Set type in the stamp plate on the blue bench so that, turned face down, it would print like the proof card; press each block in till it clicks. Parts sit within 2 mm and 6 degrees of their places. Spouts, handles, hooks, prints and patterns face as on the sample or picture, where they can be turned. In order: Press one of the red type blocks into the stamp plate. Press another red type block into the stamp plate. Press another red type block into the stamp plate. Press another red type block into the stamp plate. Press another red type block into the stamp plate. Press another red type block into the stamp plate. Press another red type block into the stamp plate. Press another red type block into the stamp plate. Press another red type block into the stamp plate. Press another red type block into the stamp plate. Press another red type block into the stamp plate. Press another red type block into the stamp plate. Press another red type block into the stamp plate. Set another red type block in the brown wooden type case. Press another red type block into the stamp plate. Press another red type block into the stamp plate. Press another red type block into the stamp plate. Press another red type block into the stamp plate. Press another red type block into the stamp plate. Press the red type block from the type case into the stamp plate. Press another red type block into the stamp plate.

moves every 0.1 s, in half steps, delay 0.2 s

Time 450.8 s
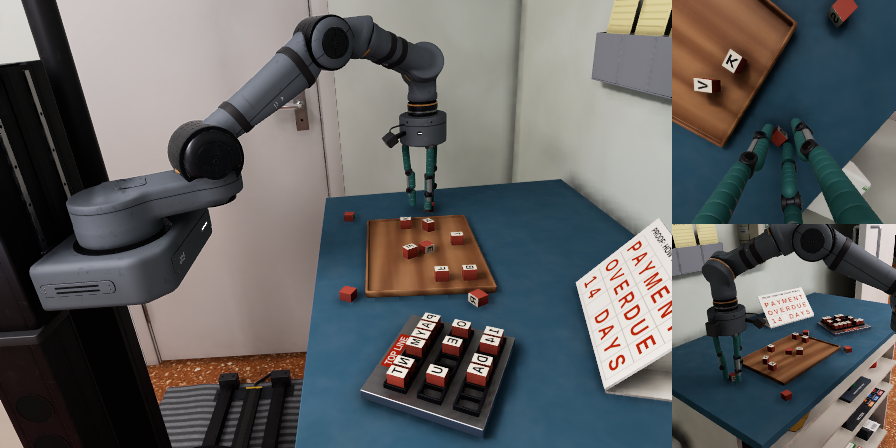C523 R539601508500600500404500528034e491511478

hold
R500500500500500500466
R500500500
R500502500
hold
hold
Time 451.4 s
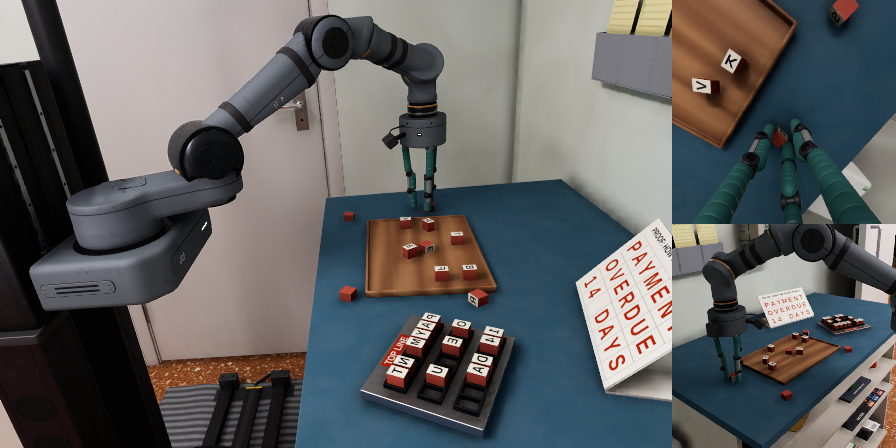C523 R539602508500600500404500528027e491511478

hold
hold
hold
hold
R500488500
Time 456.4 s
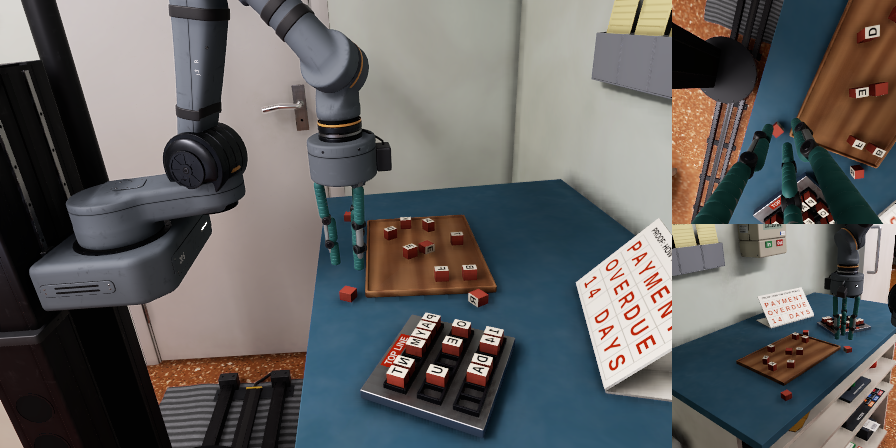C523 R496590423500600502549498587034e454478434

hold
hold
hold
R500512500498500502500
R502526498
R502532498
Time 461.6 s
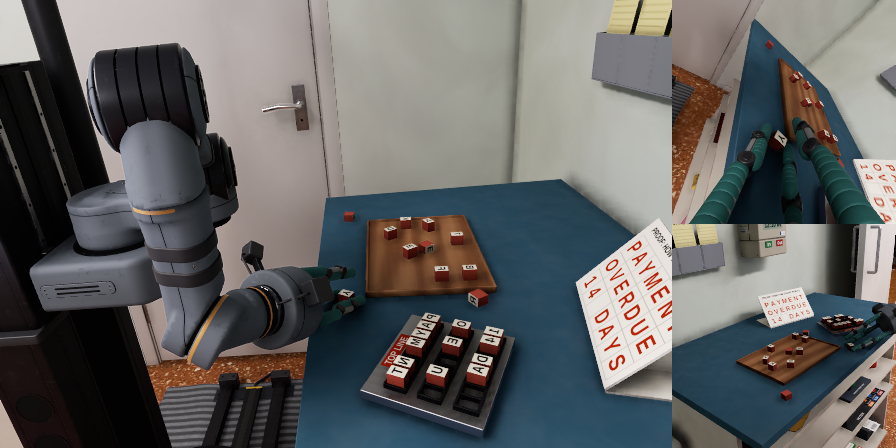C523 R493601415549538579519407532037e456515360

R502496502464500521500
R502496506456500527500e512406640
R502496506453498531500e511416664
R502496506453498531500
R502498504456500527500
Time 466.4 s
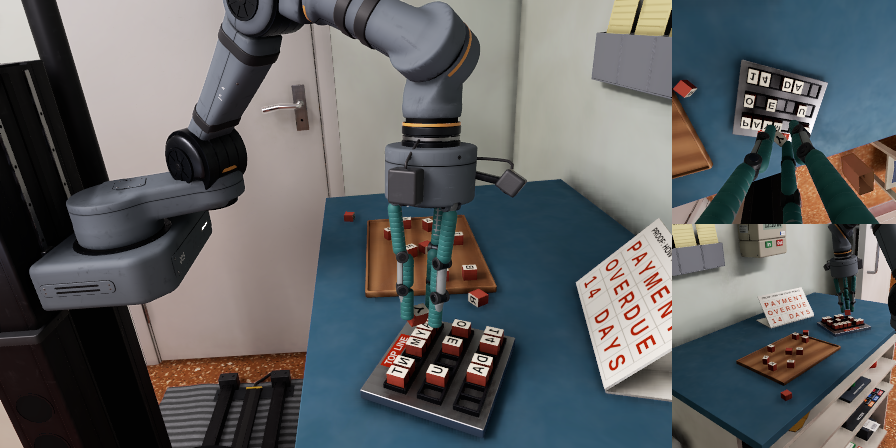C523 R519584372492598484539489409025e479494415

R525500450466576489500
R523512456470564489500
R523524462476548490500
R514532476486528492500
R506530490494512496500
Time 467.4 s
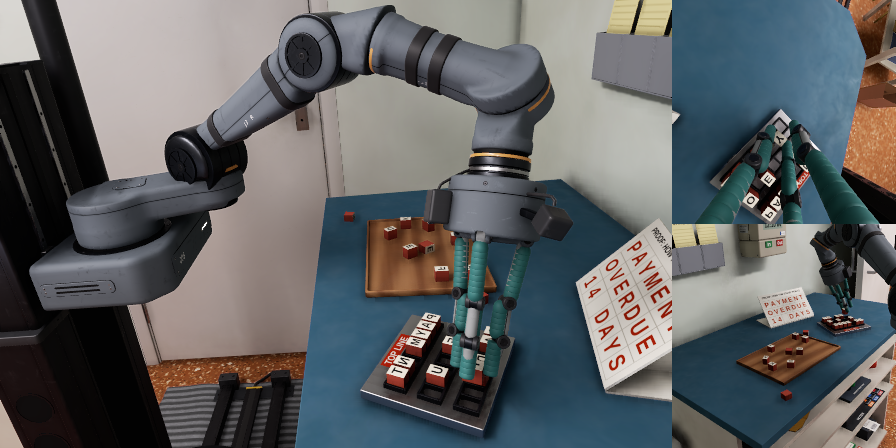C523 R528590355480591463456458421025e493511411

R500502502500502500500
R500508502500506500500
R500514500500506500500
R500518500500504500500
R500518500
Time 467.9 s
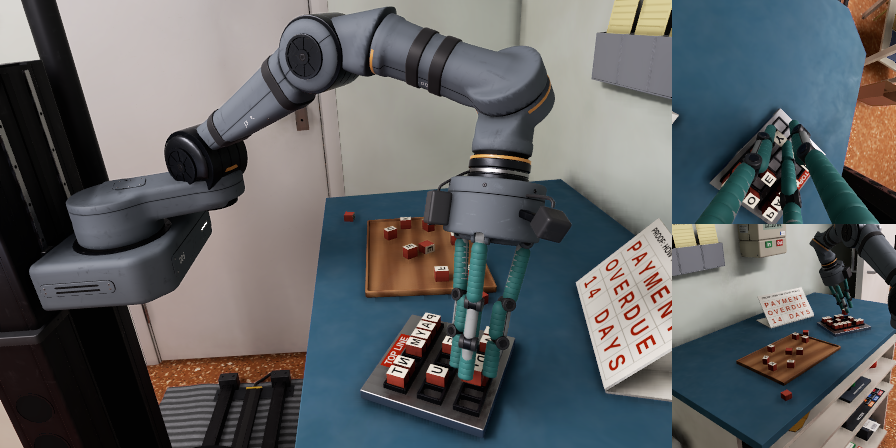C523 R528591356479591463455458422025e494511411

R500516500
R500510500
hold
hold
hold
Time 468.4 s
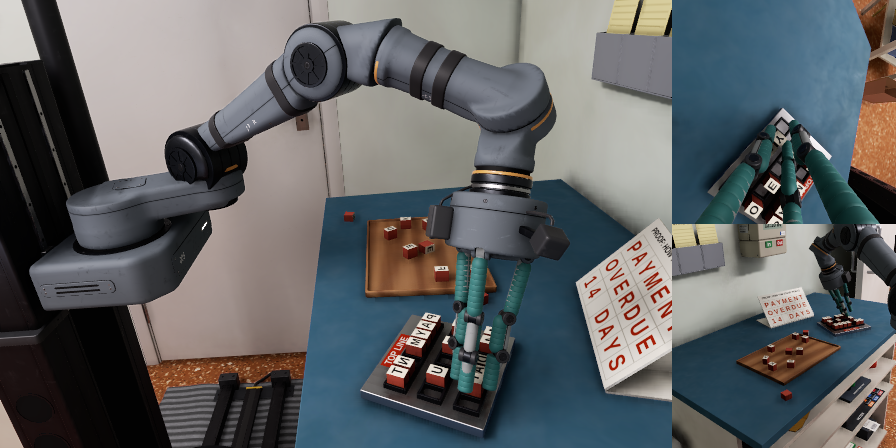C523 R528595356478590463453457423025e495514410

hold
R498510500
R498520498
R498520498
R496526496
hold
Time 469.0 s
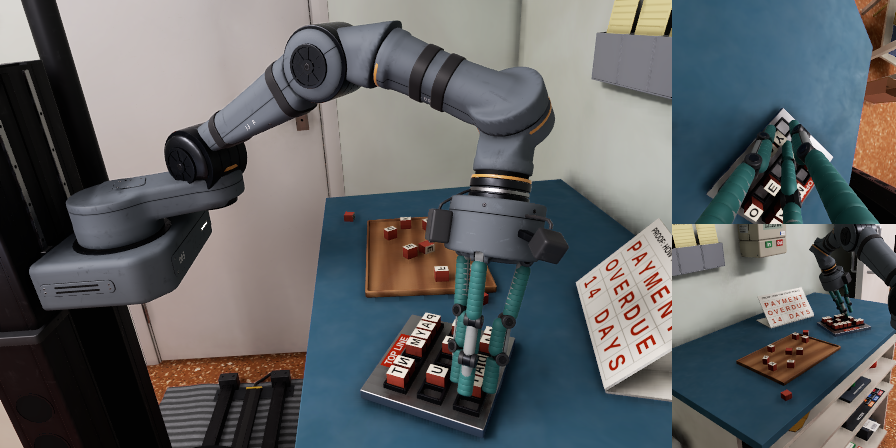C523 R528596356479590463453457423025e495514410

R496526496
hold
hold
R496516498
R498508500
R498502500
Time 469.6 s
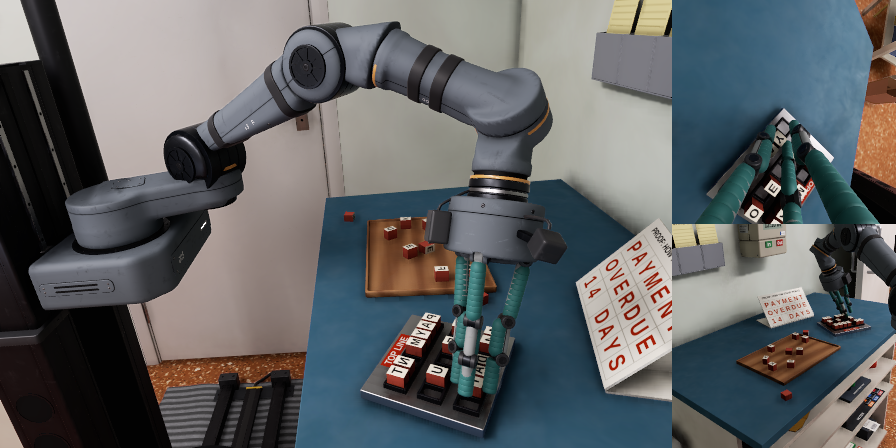C523 R528596356479590463453457423025e495514410

R498498500
R498496500
hold
hold
hold
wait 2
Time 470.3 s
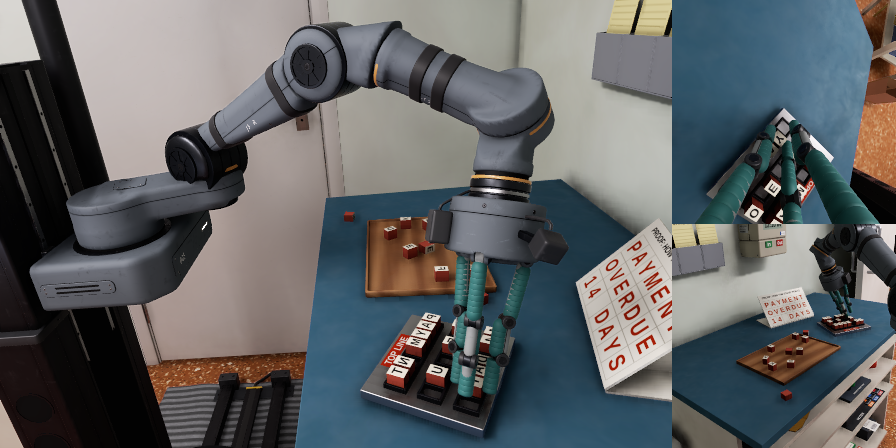C523 R528596356479590463453457422025e494514411

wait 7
R498496502500500502510
R498496502500500502508
hold
R500500502502502500500
R500496500
R500480500
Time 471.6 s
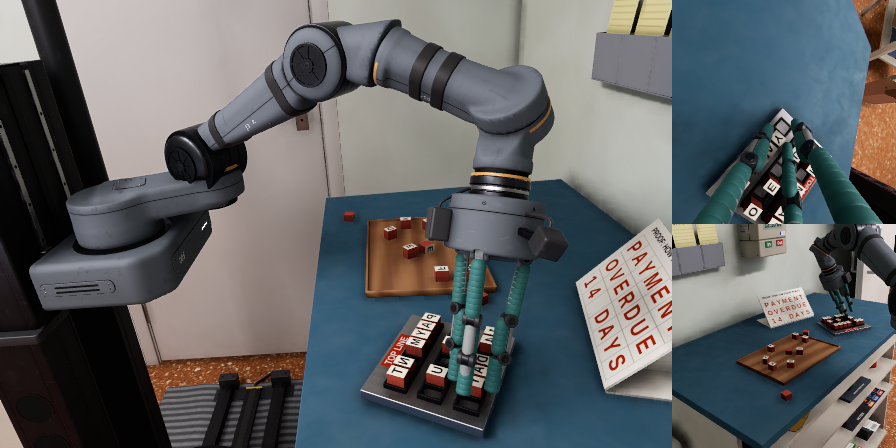C523 R528595356478590463454457422034e495514411

R498464508500498500500
R496456522502496502500
R491460546506490504500
R485474576510480506500
R478488602514468506500
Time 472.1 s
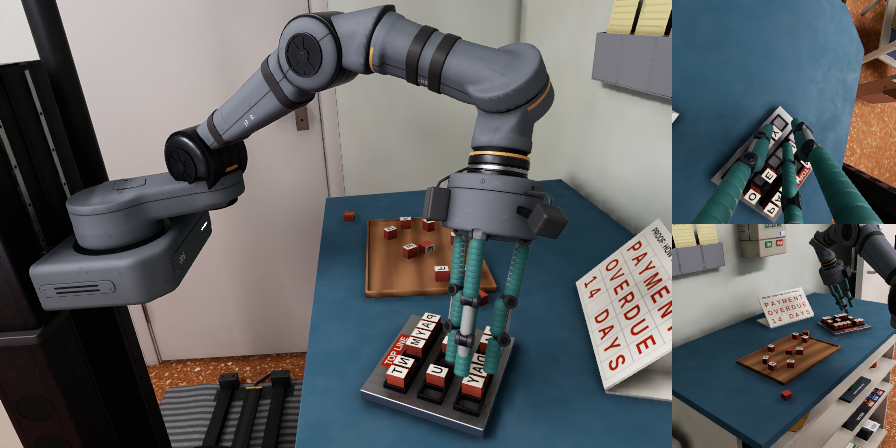C523 R528588358478591464454458422034e493510412

R476498616516460508500
R476502618518458510500
R478504618520456510500
R478504620520454508500
R476502620518454508500
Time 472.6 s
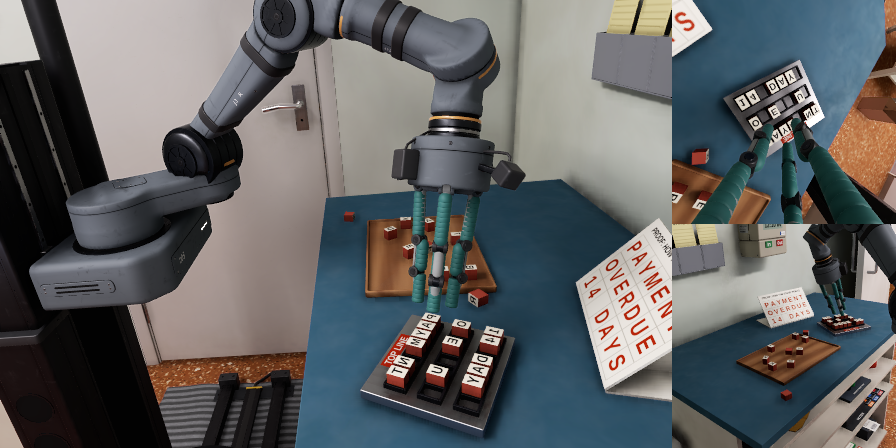C523 R522585384483594469484467407034e484498429

R476502620518456508500e463482561
R478504620518454506500
R478504622516454504500
R476504622516454504500
R476504622516454504500
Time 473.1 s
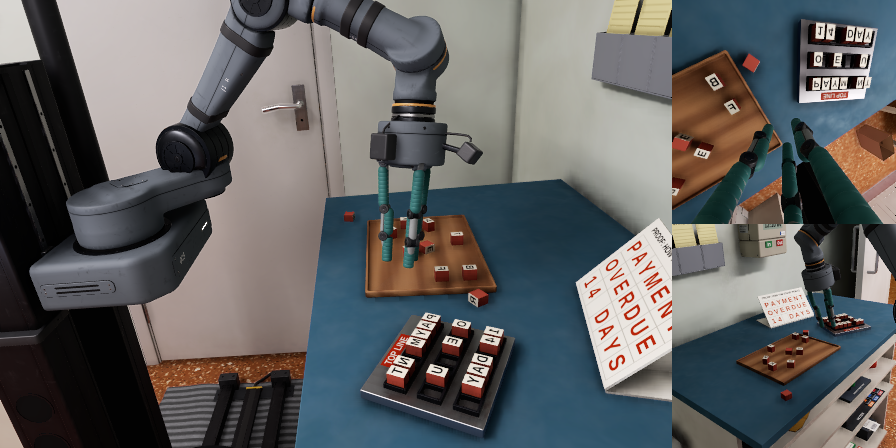C523 R516586417488597479528483406034e473491446

R478504622516454502500
R478502622516452500500
R476502622514452500500
R476504622514452500500
R476504622514454498500
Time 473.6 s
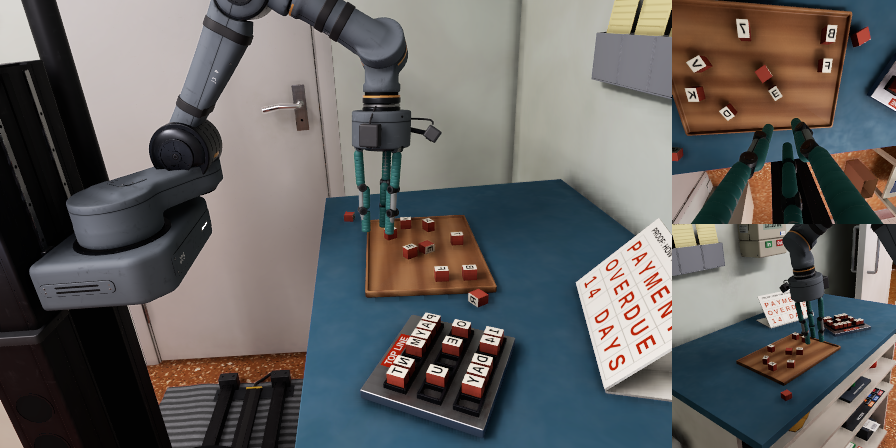C523 R509587451493599488567495426034e463487461

R476502622512454498500
R476502622512454496500
R476506614510462496500
R478512598508474498500
R485518572504486498500
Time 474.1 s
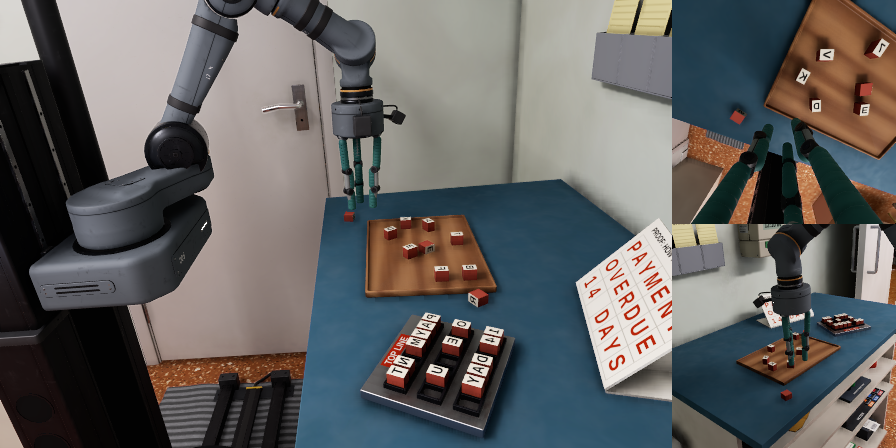C523 R503588485498600496593500463034e454486474

R493524540
R498522516502500500500
R500512504
R500504498502500500500
R500500498
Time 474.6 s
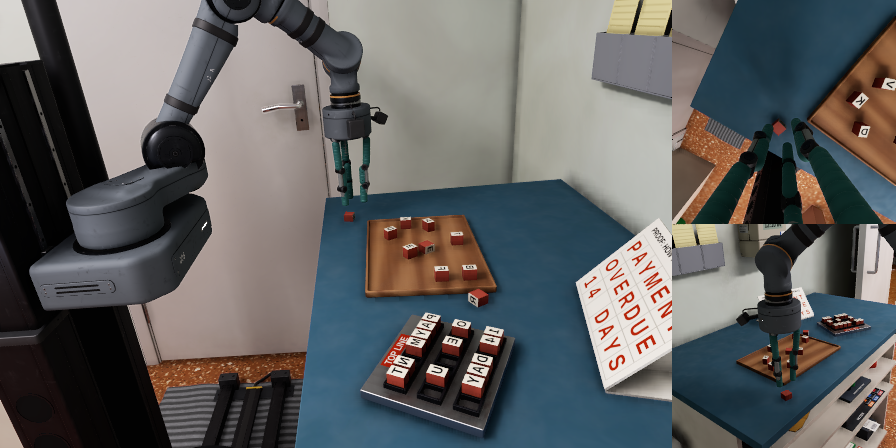C523 R499593502500600499597500476034e454488482

hold
hold
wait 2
R502498500
hold
R500500500
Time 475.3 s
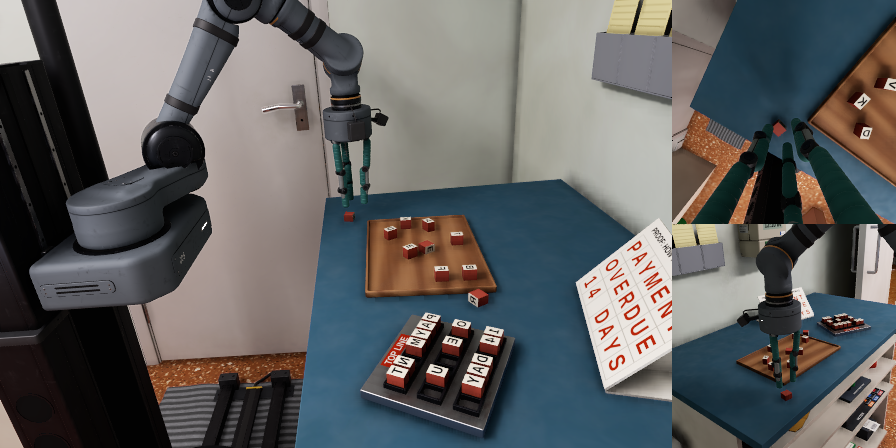C523 R499593501500600500597500476034e454488481

hold
R500502500
R500512500500502500500
R500522500
R498530502500502500500
R500532502
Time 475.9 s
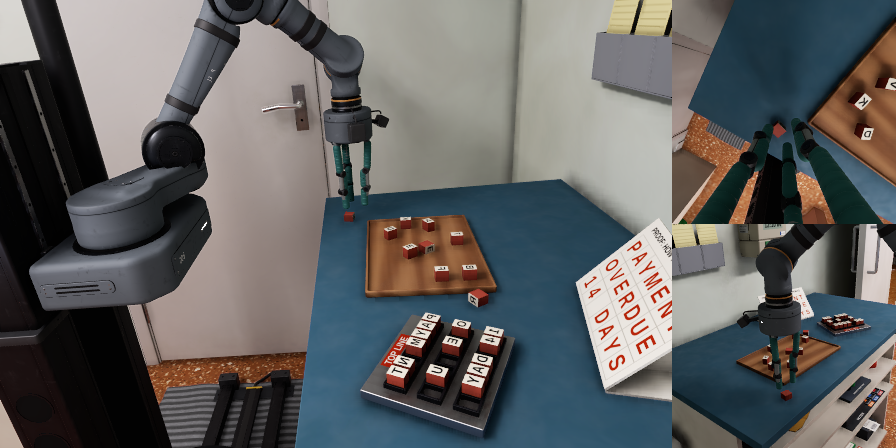C523 R499595501500600500597500475034e454488482

R500526500
R500518498
R500510498
hold
hold
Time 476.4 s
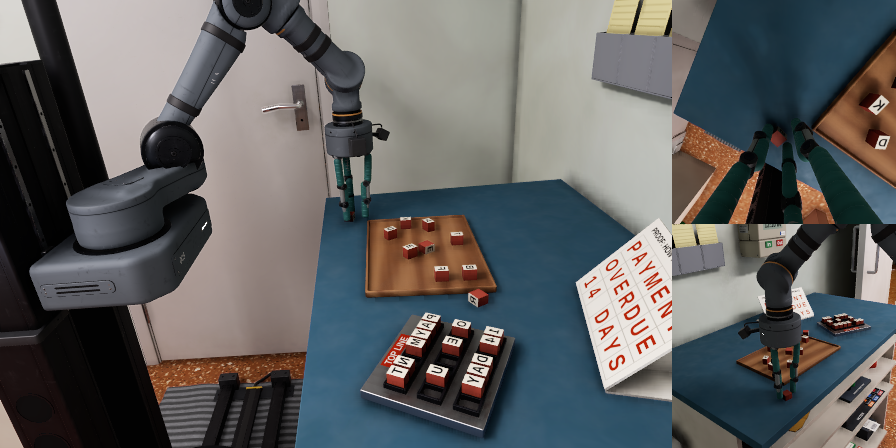C523 R499602501500600500597500475034e457491483

R500500500500500500466
R500502500
hold
hold
hold
hold
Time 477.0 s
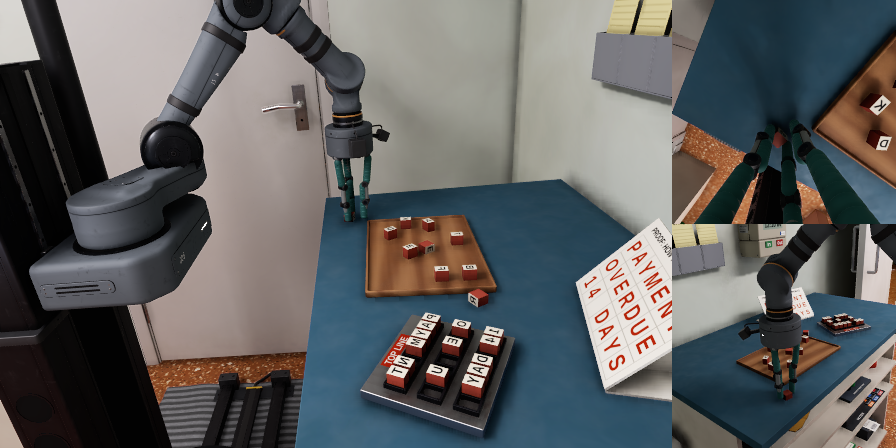C523 R499602501500600500597500475027e457491483

hold
hold
hold
R500486500
R500468500
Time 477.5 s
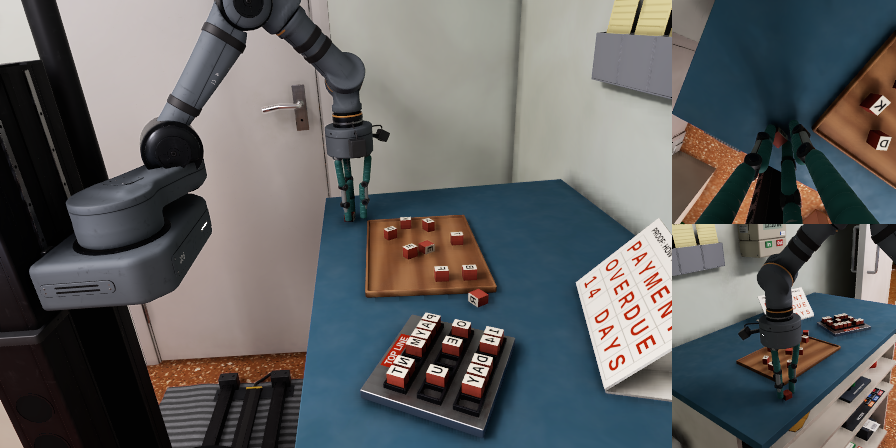C523 R499602501500600500597500475025e457491483

R504454492502498498500
R512450476504494498500
R525460446512482496500
R537476421522470492500
R542490401530462489500
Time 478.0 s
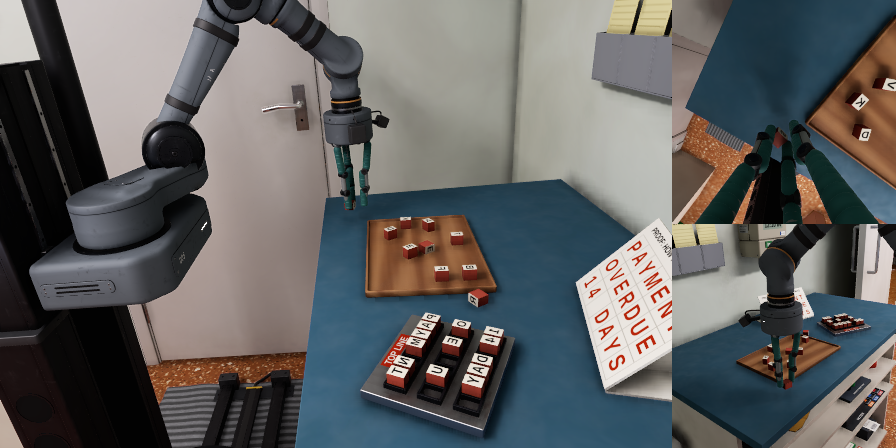C523 R500593499501600502597499477025e454487480

R542498395530456483500
R536502393530454479500e534486391
R528502394528456476500e542488379
R520502390528458474500e542496373
R514502390529458470500e544506369
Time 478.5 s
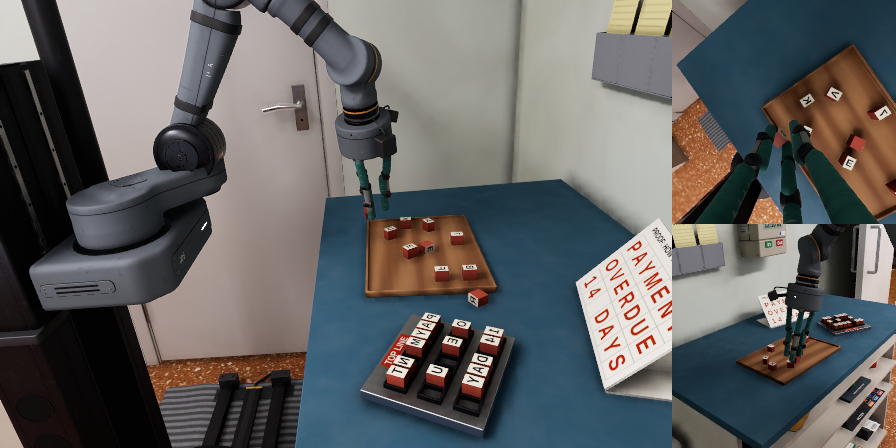C523 R510590474509596528599488511025e459482455

R506500390529458466500
R498502382529458462500
R490504378527460460500
R480502378527462456500
R470502379525464452500
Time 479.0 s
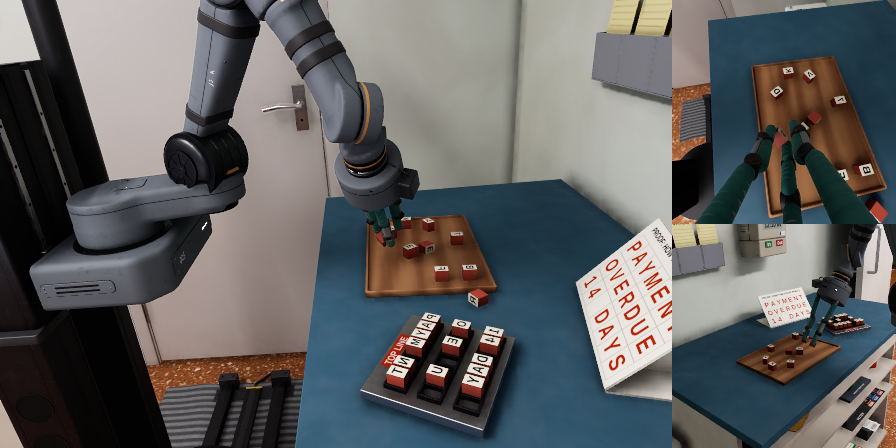C523 R513591443517580557580455539025e470485419

R462504381525466450500
R454506385523470450500
R446506389523474450500
R444508399519480456500
R449516417513486468500
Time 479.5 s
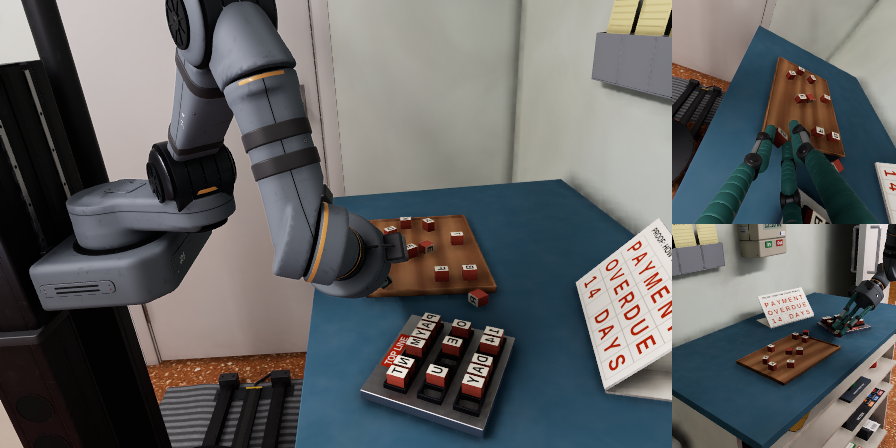C523 R504592410524554581538418543025e470500374

R463526445506492480500
R480536474
R492534492
R500524500498500500500
R502512500
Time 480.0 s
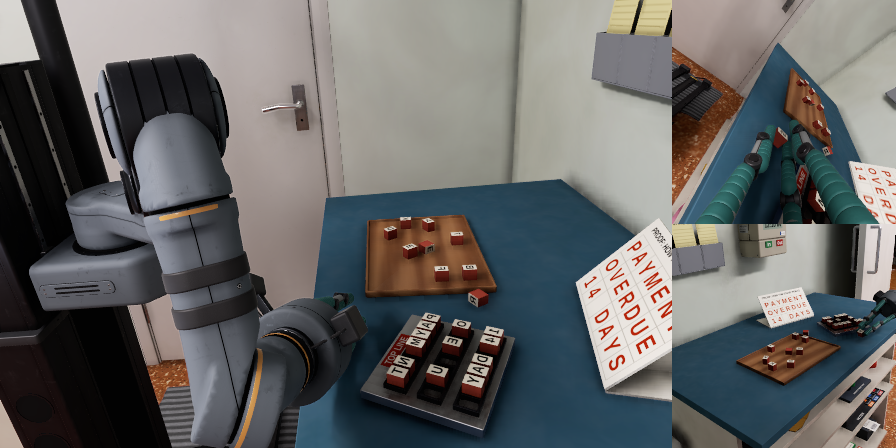C523 R493597391526537589511407535025e462518349

R500504500
hold
hold
R500502500500500500512
hold
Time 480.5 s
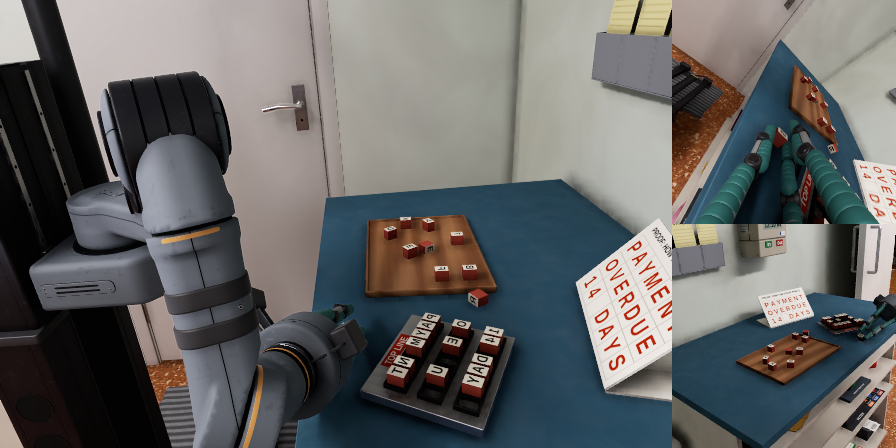C523 R493601391526537589510407536025e462520348

hold
hold
R500500500498500502500
R500498500494500502500
R500498502486500504500
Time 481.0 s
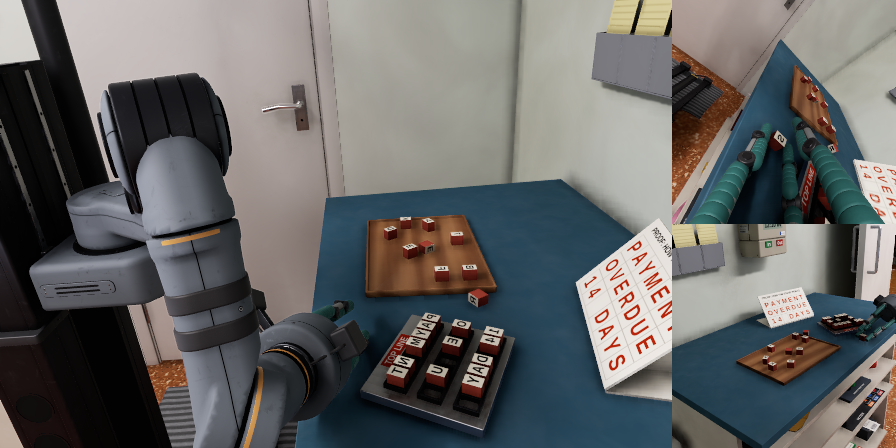C523 R493601391526537589510407536037e462520348

R500496502472500510500
R502496502460500513500
R502496504450500515500
R500496506446500517500
R500496506446498517500
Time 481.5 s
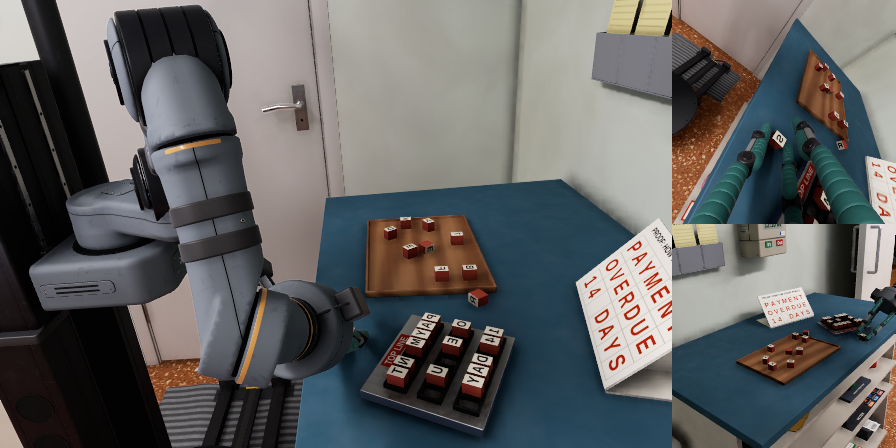C523 R493600391523560577517420558037e462508358

R500498504452498515500
R500500502464500513500
R500500500476500510500
R500500498488498504500
hold
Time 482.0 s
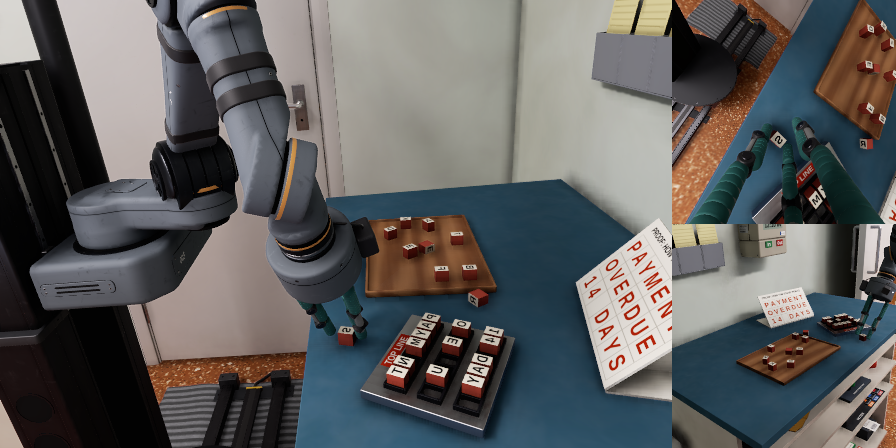C523 R493599392513589544526454585038e462488388

R500500500500500500500
hold
R500500500500500500462
R500502500
R500504500
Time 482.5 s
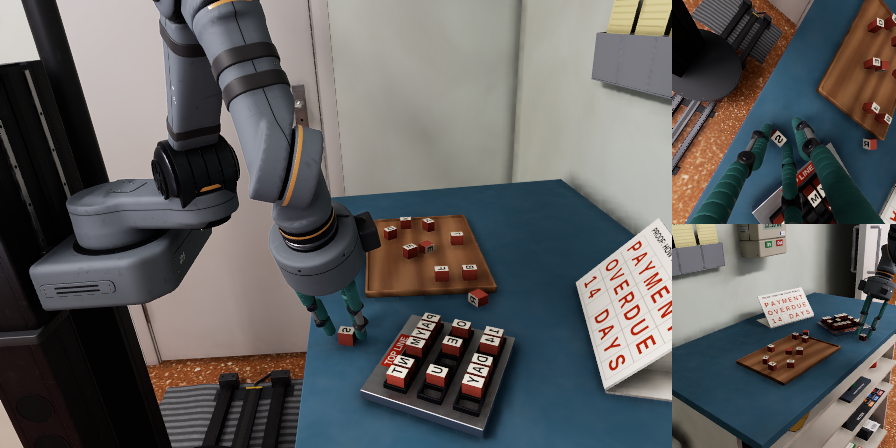C523 R493599392512591540526458587038e462487392

hold
hold
hold
hold
hold
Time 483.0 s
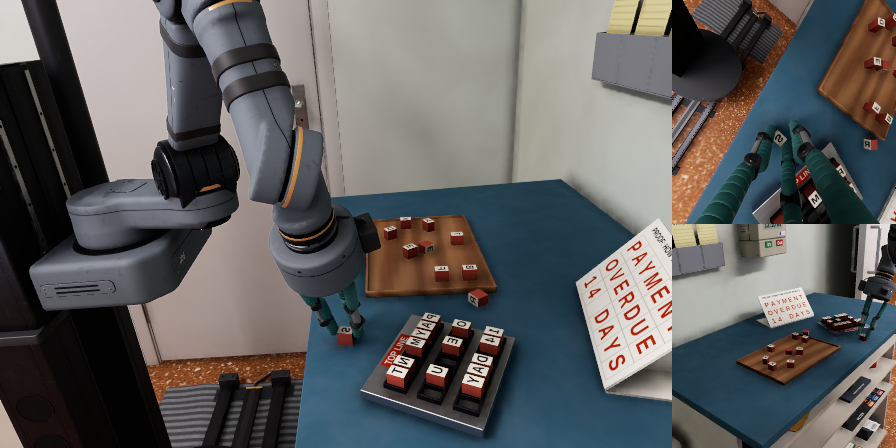C523 R493600392512591540526458587026e462487392

R500486502
R502472500500500502500
R504460498498508506500
R508456494498520510500
R518460486496538520500
